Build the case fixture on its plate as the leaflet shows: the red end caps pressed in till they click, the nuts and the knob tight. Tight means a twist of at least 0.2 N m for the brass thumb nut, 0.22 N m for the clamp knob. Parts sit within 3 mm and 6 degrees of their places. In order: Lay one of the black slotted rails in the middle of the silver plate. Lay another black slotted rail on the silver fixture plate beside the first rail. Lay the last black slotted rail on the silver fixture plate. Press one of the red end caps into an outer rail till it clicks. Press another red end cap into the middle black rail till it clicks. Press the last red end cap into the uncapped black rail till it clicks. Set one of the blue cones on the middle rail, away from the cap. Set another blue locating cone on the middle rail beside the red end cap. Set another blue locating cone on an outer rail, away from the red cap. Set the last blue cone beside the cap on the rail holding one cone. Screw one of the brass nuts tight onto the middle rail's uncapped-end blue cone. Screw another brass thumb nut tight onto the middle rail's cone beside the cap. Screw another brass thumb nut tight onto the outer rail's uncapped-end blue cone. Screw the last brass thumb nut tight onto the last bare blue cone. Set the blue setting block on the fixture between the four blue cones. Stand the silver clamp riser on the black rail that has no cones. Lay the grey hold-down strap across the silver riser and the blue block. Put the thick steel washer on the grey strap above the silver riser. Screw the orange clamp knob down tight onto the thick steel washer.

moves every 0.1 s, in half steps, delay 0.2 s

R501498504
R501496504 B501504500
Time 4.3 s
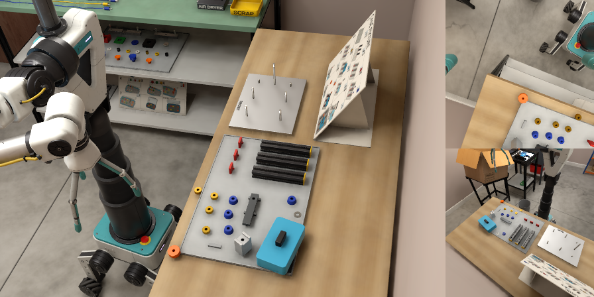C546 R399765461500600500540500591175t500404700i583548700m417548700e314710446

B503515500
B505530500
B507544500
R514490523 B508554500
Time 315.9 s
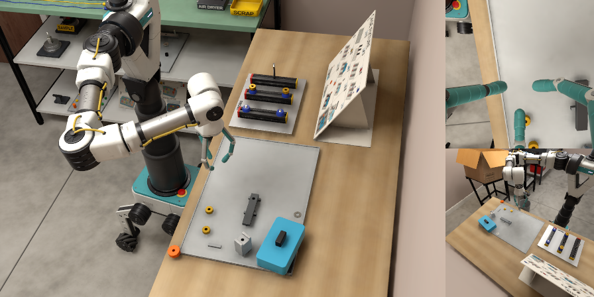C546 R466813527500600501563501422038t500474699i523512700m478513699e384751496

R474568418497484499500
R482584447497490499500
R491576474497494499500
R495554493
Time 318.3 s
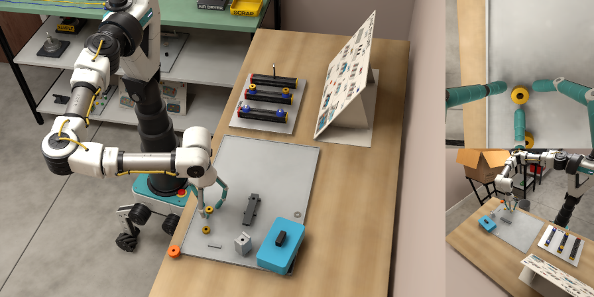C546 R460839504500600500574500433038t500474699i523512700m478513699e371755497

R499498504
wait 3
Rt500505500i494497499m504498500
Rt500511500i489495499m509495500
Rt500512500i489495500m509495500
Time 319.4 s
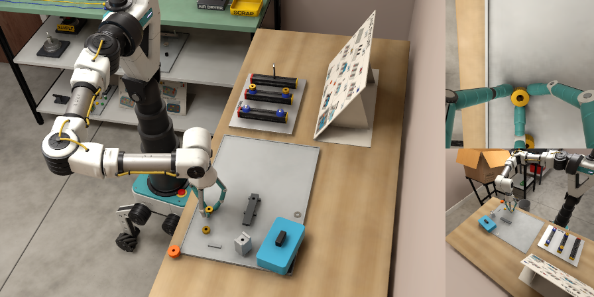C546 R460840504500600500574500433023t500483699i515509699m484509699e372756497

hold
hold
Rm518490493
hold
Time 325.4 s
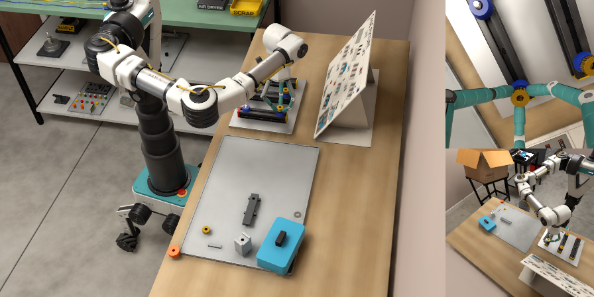C546 R522826600500600500594500534019t500485698i514508698m486508698e462758535

Rt500511497i481487492m519491493
hold
R499498503500526500500
R499498503500570500500
R499498503500608500500
R499498503500624500500t500512496i480489492m517490493
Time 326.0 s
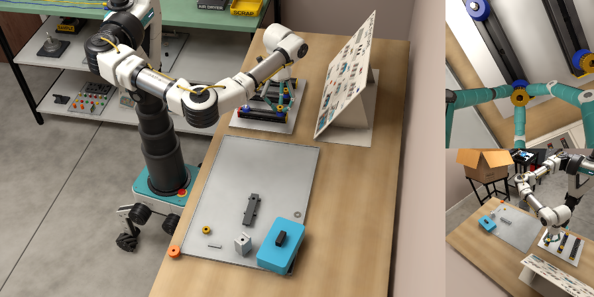C546 R522826600500600500597500526019t500484698i514507698m486509698e462758534

R499498503500630500500
R499500503500630500500
R499500503500630500500
R499498503498630501500
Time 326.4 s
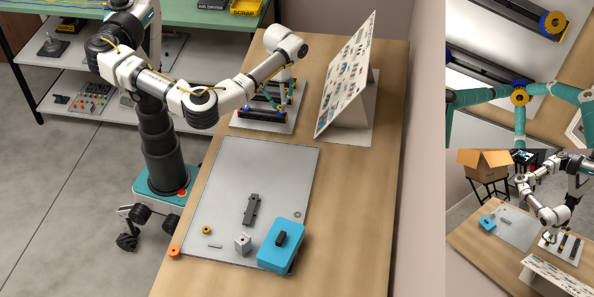C546 R522826600500600500589500454019t500484698i514507698m487508698e462759535

R499498503498632501500
R499498503498632501500i479490491m516490493
R499500503499632498500
R499500503499630498500
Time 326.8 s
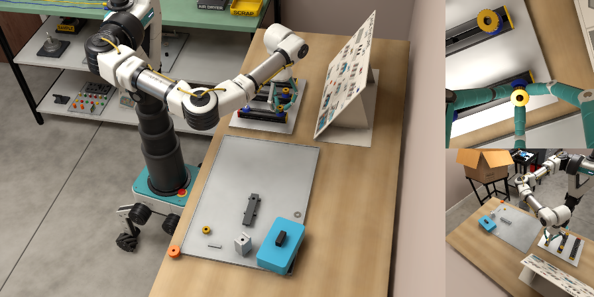C546 R522826600499600500529500404019t500484698i514507698m487508698e462761535

R499498503500630500500
R499498503498630501500
R499498503498632501500e499520504
R499498503498632501500
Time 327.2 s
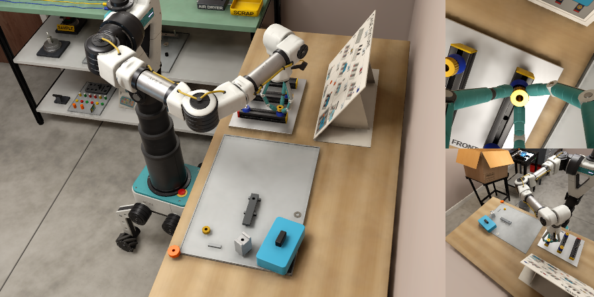C546 R522826600500600501452500412019t500484698i514507698m486508698e462763535

R499500503500632500500
R499500503500630500500
R499498503498630501500
R499498503498630501500
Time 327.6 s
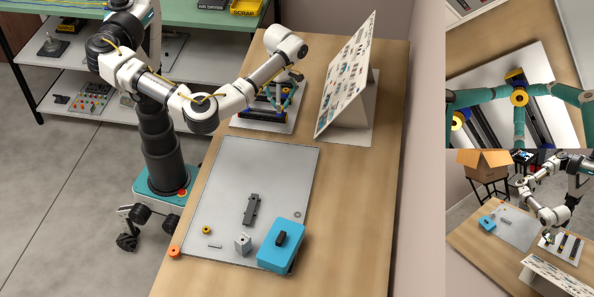C546 R522826600499600500403500474019t500484698i514508698m486507698e462766536

R499500503498632501500
R499500503498632501500e499496496
R499498503498630501500i481489492m518491493
R499498503500630500500
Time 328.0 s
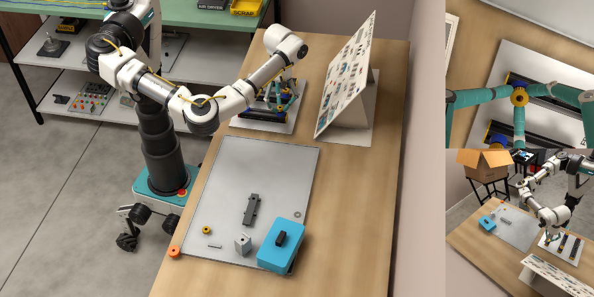C546 R522826600499600500414499551019t500484698i513508698m486507698e462768536

R499498503500630500500
R498500501500632500500
R499500503498632501500
R499498503498630501500
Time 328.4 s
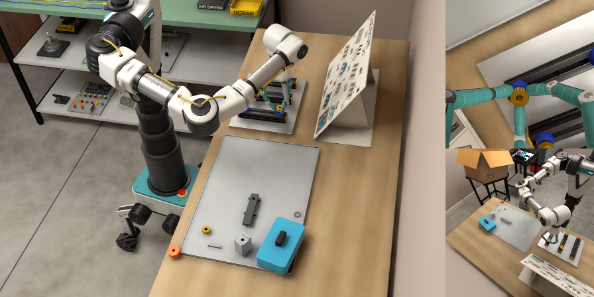C546 R522826600500600500476500597019t500484698i514508698m486508698e462768536

R499498503498602501500
R499498503500560500500
hold
hold
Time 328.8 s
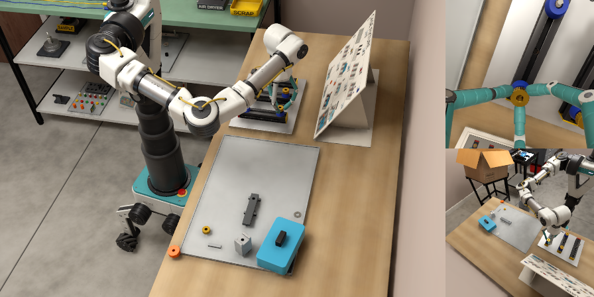C546 R522826600499600500545500589019t500484698i514508698m486508698e462771537

hold
Rt500511497i482489493m517490494
R499500503500498500500t500505499i491495497m508495498
R499500503500488500500t500499500i500501500m500501500
R498500501500448500500i501501500m499501500
R498500501500404500500t500498500i501501500m499501500
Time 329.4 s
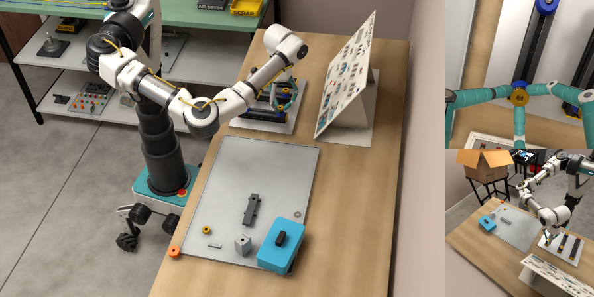C546 R522826600499600500550500587019t500484698i514508698m486508698e462772537

R499498503500372500500i502500500m499501500
R499498503499362498500
R499498503500358500500
R499496503500358500500
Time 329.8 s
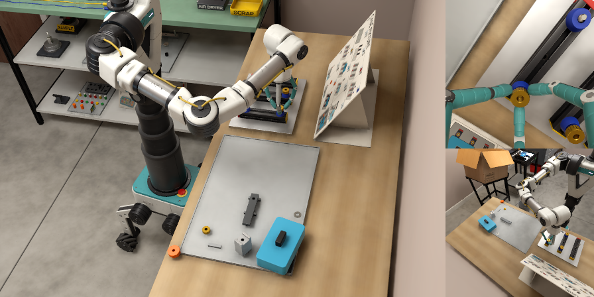C546 R522827600499600500505500600024t500482698i516510699m483509699e462770537

R499498503500358500500
R499498503502358499500
R499498503502358499500
R499498503500358500500
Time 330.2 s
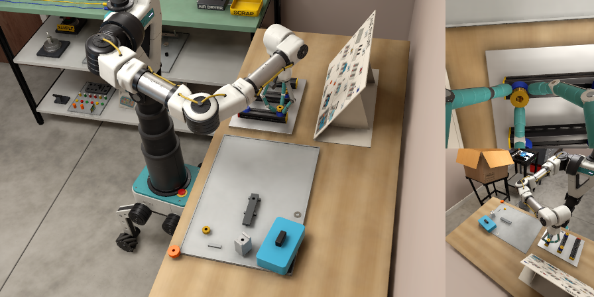C546 R522826600499600500427500569025t500482699i517509699m483510699e462766536

R499498503500358500500t500499500i501501500m499500500
R499498504500358500500t500498500m499501500
R499496503500358500500
R499498503500358500500i501501500
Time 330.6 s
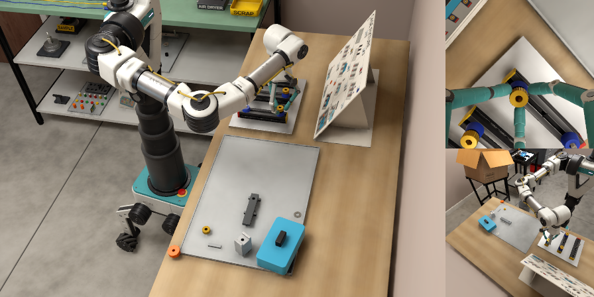C546 R522827600499600500401499489026t500481699i517509699m483510699e462763535

R499498503500358500500t500499501i501501501m499501501
R499498503502358499500t500499501
R499498503502358499500
R499498503500358500500
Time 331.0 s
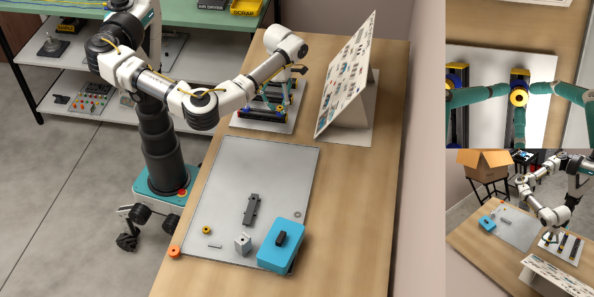C546 R522826600499600500444499417029t500479699i518511699m482511699e462761535

R499498503500358500500
R499498503500360500500
R499498503500360500500
R499498503500358500500
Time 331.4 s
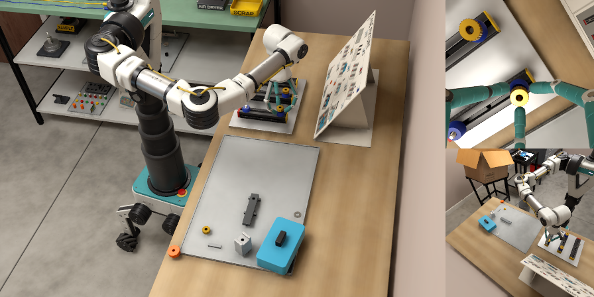C546 R522826600500600500527500404031t500478700i519511700m481511700e462759535

R499498503500358500500
R499498503500358500500
R499498503501358502500
R499498503501366502500
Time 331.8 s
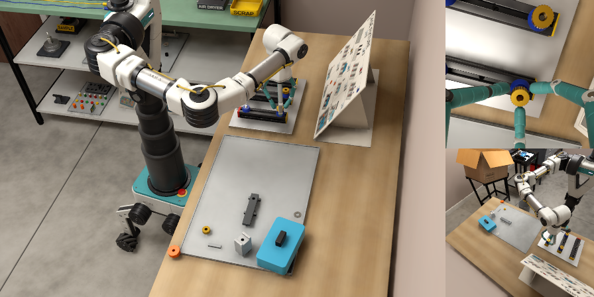C546 R522826600500600500591500458031t500478700i519511700m481511700e462757534

R499498504500406500500
R499498503500452500500
hold
hold
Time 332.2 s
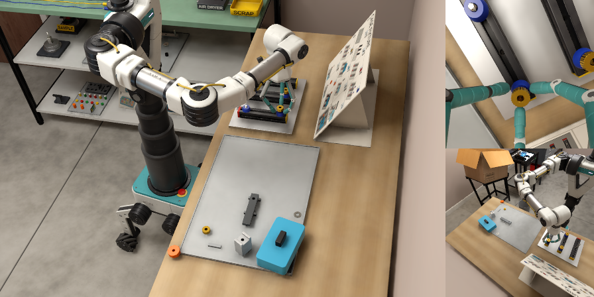C546 R522827600499600500594501534031t500478700i519511700m481511700e462756534

hold
R501498504500504500500t500503500i498498500m503498500
R499498504500506500500t500505500i496497500m505497500
R499498504500508500500t500505500i496497500
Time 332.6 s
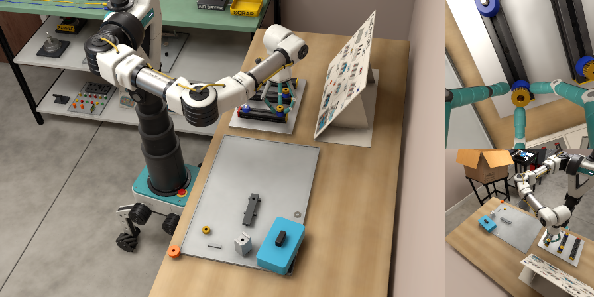C546 R522827600499600500592501540031t500478700i519511700m481511700e462756534

R499498503499514498500t500505500i495498500m505497500
R499498503499550498500t500502499i498499499m503498499
R499498503500590500500t500507497i490495496m510494496
R499498503500618500500t500513495i482491493m517489493
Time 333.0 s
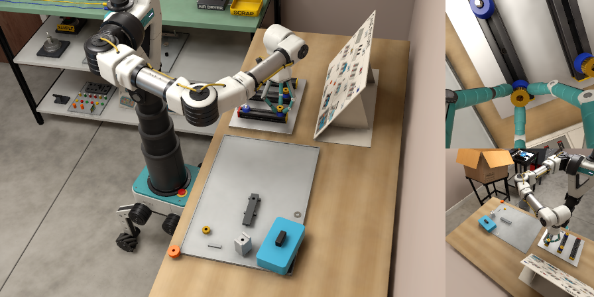C546 R522826600500600500594500533022t500483700i516509700m485509700e462756534

R499498503500628500500t500517494i478489491m520486491
R499496504498630501500
R499496504498632501500
R501496504500632500500t500515495
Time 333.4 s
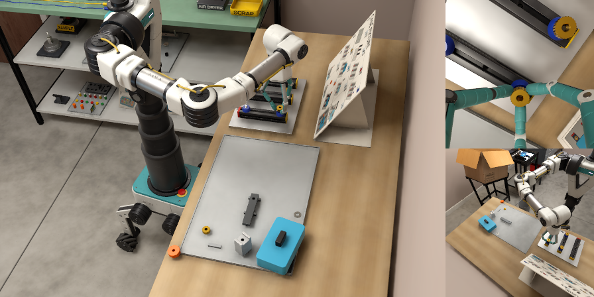C546 R522827600500600500594500465019t500484699i515507699m487509699e462757534

R501496502500632500500
R499496503500630500500
R499496503498630501500
R499496503497632499500
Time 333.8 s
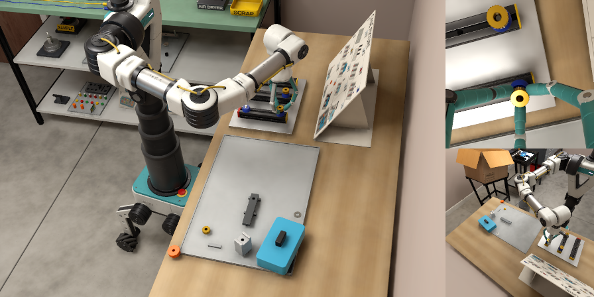C546 R522827600499600500540501408019t500484699i514507699m487508699e462758535

R499496503497632499500
R499496503499632498500e499518503
R499496503500630500500
R501496502500632500500
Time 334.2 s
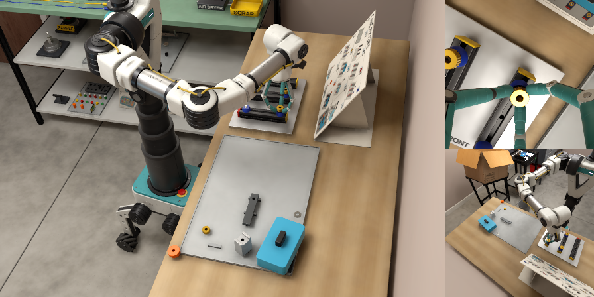C546 R522827600500600500463500407019t500484699i514507699m487508699e462760535

R499496503500632500500
R499496503498632501500
R499496503498630501500i479491492m519485491
R499496503498630501500
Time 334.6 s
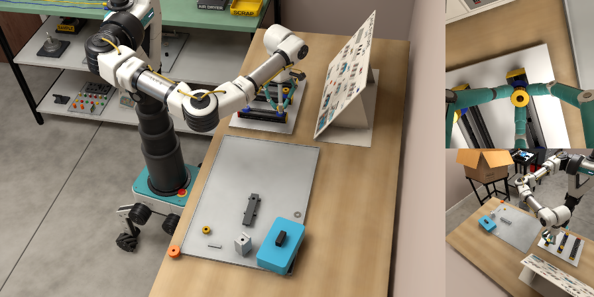C546 R522827600500600501407500462019t500485699i514507699m487509699e462763535

R499496503499632498500
R499496503499632498500
R499496503500632500500
R499496503498630501500
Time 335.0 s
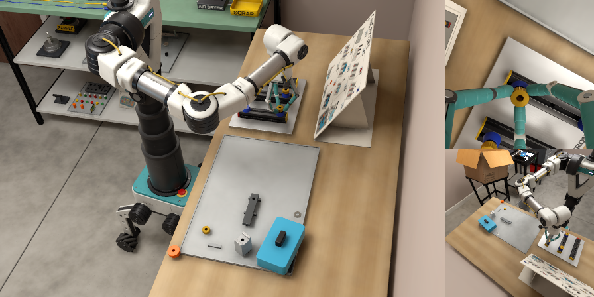C546 R522827600500600500408500540019t500485699i514508699m486508699e462765536

R499496503498630501500
R499496503498632501500
R499496503500632500500
R499496503500632500500
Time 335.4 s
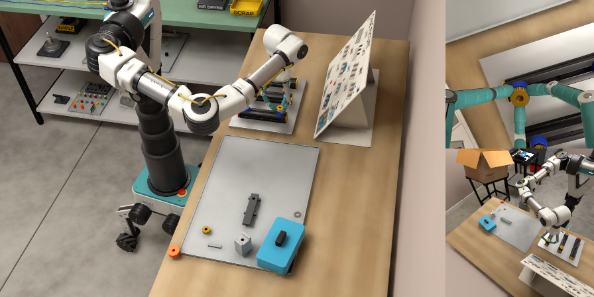C546 R522827600500600500465500594019t500484699i514508699m486508699e462767536

R499496503500624500500
R499496503500586500500
R499496503500544500500
Ri480489492m520487491
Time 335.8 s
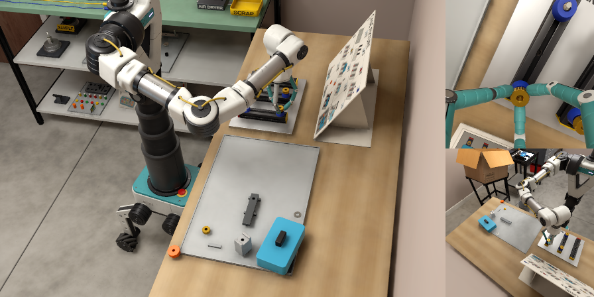C546 R522827600500600500540500592019t500484699i514508699m486508699e461770537

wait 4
R499494503
hold
hold
R499494504500498500500t500508498i490495496m510493496
R499494504500488500500t500501500i500500501m500500501
R499494503500446500500t500499500i501500500m499500500
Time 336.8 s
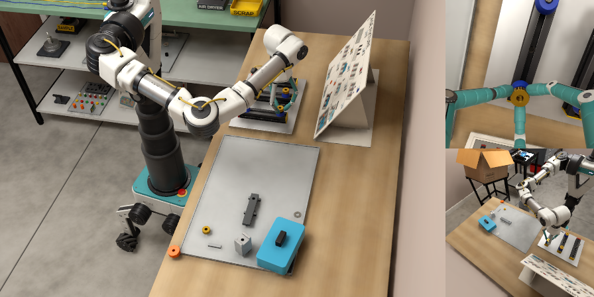C546 R522827600499600500550500586019t500484699i514508699m487508699e461771537

R499494503499402498500t500499500i501501500m499501500
R499496503499372498500t500499499i502501499m499501499
R499498503500362500500t500498499i502501499m498502499
R499498503500360500500t500497500
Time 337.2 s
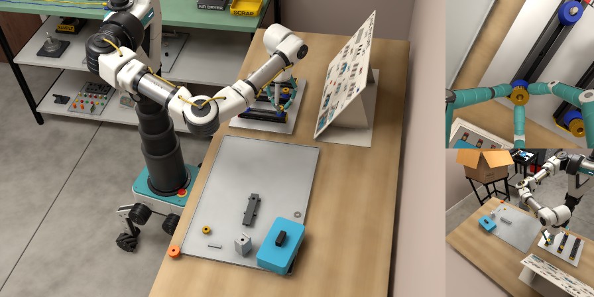C546 R522826600500600500515500599023t500482699i516509700m484509700e462769537

R499500503500358500500t500498500
R499498503500358500500i501501500m498501500
R499498503500358500500t500499500
R501498502500358500500t500499501i501501501
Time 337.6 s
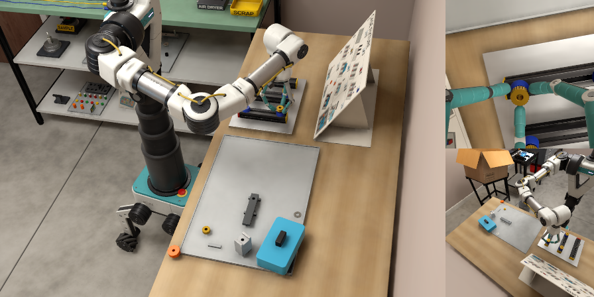C546 R522826600500600500435499576028t500479699i518510699m482510699e462766536

R499498503500358500500
R499498503500358500500
R499498503500358500500
R499498503500358500500
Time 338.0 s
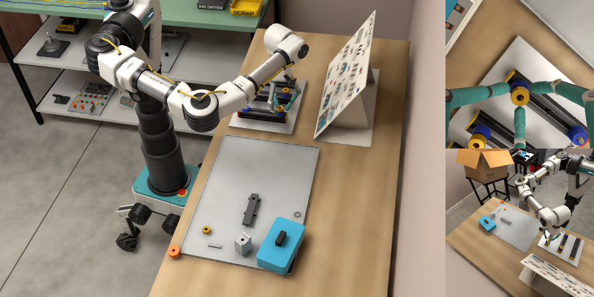C546 R522826600499600500400499500031t500478700i519511700m481511699e462763536

R499498503502358499500
R499496503502358499500
R499498503502358499500
R499498503500358500500
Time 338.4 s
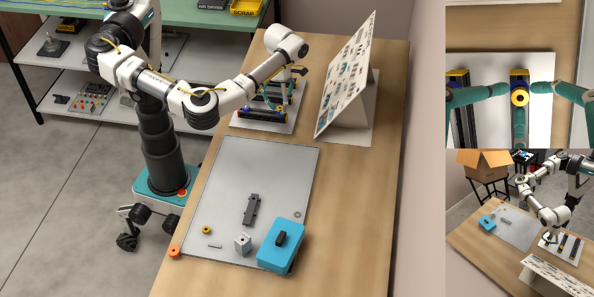C546 R522826600499600500435500424031t500478700i519511700m481511699e462761535

R499498503500358500500
R499498503500358500500
R499498503500358500500
R499498503500358500500
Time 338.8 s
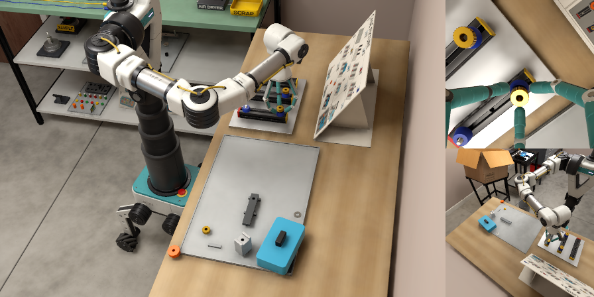C546 R522826600499600500516500401031t500478700i519511700m481511699e462759535

R499498503500358500500
R499498503500358500500
R499498503500358500500
R499498503501358502500
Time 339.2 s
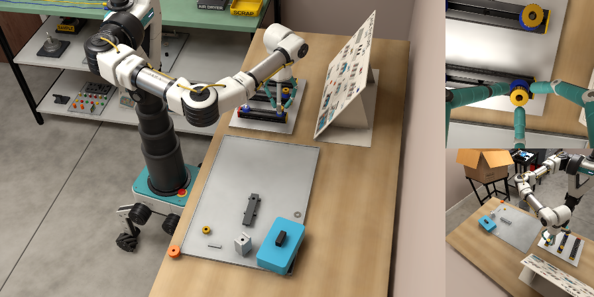C546 R522826600500600500586500448031t500478700i519511700m481511699e462757535

R499498503501366502500
R499498503500406500500
R499498503500452500500
hold
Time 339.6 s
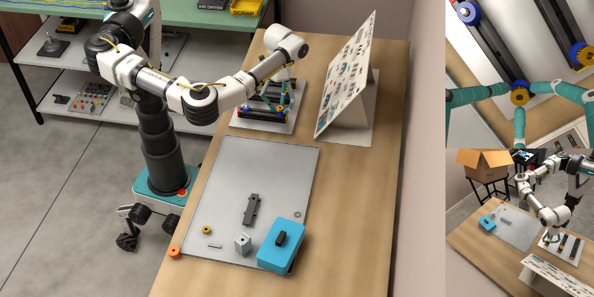C546 R522826600499600500596501529031t500478700i519511700m481511699e462756535

hold
hold
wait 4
R501500502
hold
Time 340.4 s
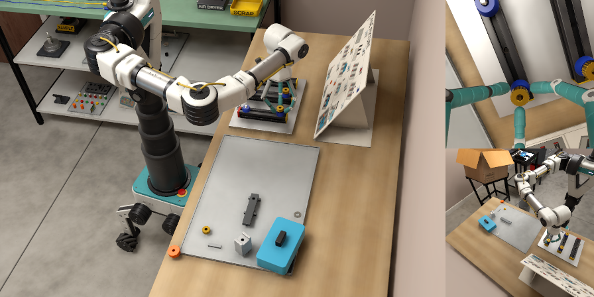C546 R522826600499600500591501540031t500478700i519511700m481511699e462756535

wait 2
R499498503500502500500t500503500i497498500m502499500
R499498503500506500500t500505500i495497500m507496500
R499498503500508500500t500505500m504498500
R499498503500516500500t500505500i495497500m504498500
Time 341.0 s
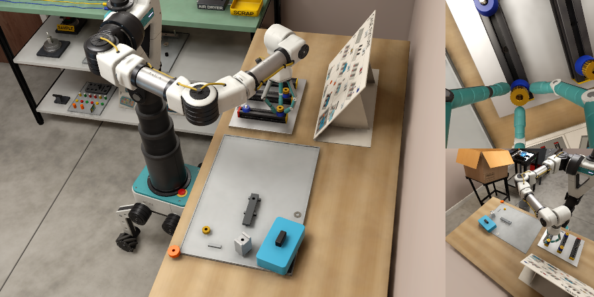C546 R522827600499600500592501540028t500480700i518510700m482511699e462756535

R499498503499550498500t500502499i498499499m501499500
R499498504499590498500t500508497i490494496m509494497
R499498504500618500500t500512495i484491493m515490494
R499498504500628500500i484492494m514491494
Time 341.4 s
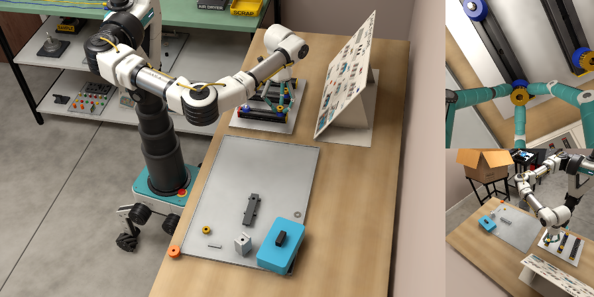C546 R522827600500600500598500522022t500482700i516509700m486509700e462756534

R499498504500630500500t500512496
R498496505500630500500
R497496503500630500500t500514496i484491494m517490494
R499496503500632500500t500515495i482490493m519489492e498516501
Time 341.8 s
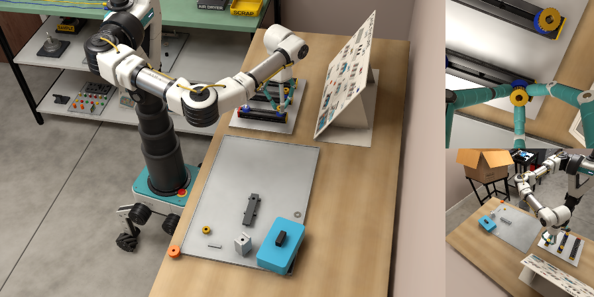C546 R522827600500600500585500448019t500483699i514508699m486508699e462757535

R499496504498632501500t500516495i480488492m521488491
R499498504498632501500m520487491
R499498504498632501500
R499496503499632498500t500515495
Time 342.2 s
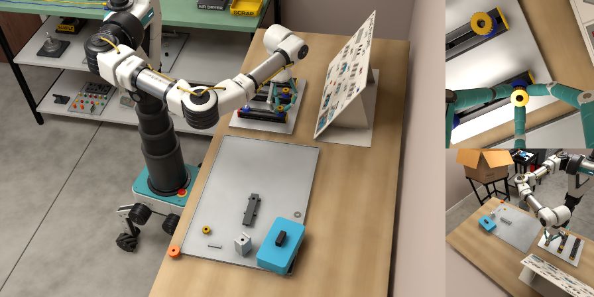C546 R522827600499600500522500402019t500484699i514508699m487508699e462759535

R499496503499632498500
R499498503499630498500
R499498503500630500500
R499498503500630500500
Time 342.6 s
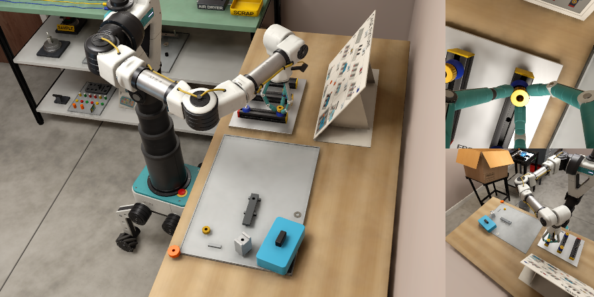C546 R522827600500600500445500417019t500484699i514508699m487508699e462761535

R501498502500632500500
R499498503498632501500
R499496503498632501500
R499496503498632501500
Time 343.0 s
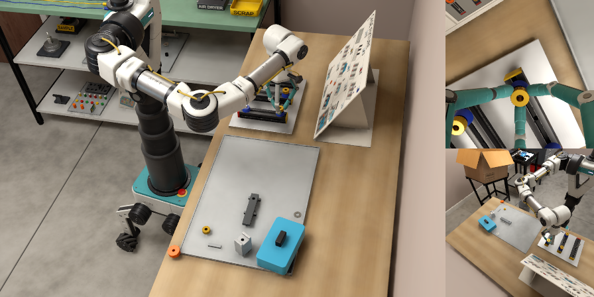C546 R522827600500600500402500481019t500484699i514508699m487508699e462763535

R499498503500632500500
R499498503500632500500
R499498503500630500500
R499496503498630501500i479489491
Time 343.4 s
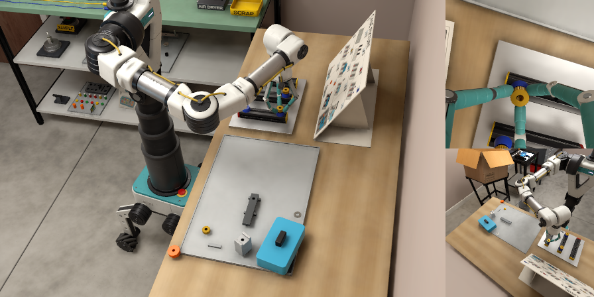C546 R522827600500600500418500558019t500484699i514508699m487508699e462765536

R499498503498632501500
R499498503500632500500
R499498503500632500500
R499498503500624500500
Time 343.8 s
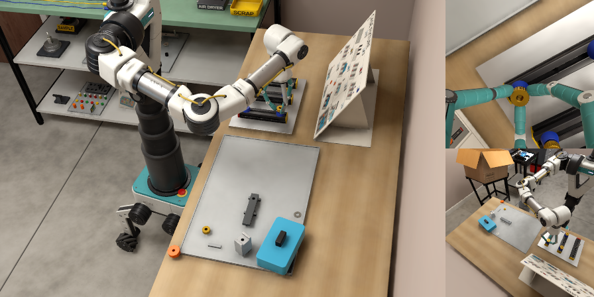C546 R522827600499600500484500599019t500484699i514509699m487508699e462767536

R499496504498586501500
R499496504498544501500
hold
hold
